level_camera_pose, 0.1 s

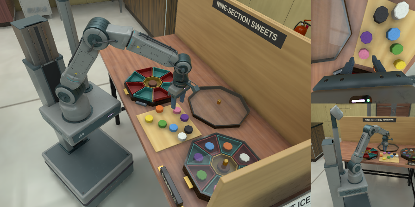R 126 728 770, 0 100 0, -68 1 -73, 54. Base. Camera 790, 2 69 72, 100 -3 0
R531682443500600500432501427054 B500500500

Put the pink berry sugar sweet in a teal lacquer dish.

R532683442500600500432501427054
